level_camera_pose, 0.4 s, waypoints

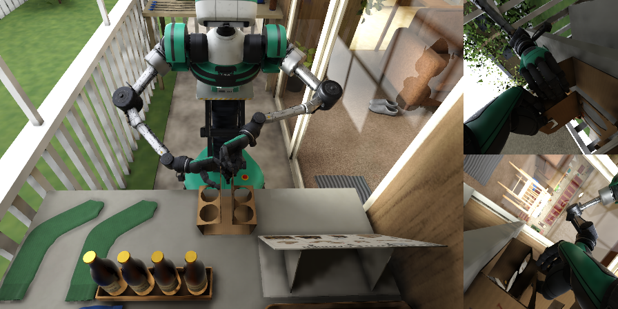R -12 771 552, 62 3 -78, 78 -6 62, 25, tips 14 25 124, 21 65 125, 4 65 125, -12 65 122, -27 68 110. L 20 697 542, 5 20 -98, 99 -10 3, 0, tips 15 -40 124, 22 -52 125, 4 -51 125, -12 -49 122, -28 -49 109. Base. Camera 865, 2 74 67, 100 -3 0
R497693388562503422578494562025t500500500i500500500m500500500r500500500l500500500 L505674385505520402599490503000t500500500i500500500m500500500r500500500l500500500 B500500500

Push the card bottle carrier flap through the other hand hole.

R500693389560500420580490560044t502488500i500509500m500509500r500510500l500509500 L505674385505520402600491504000t505470485i498513494m501508496r501506497
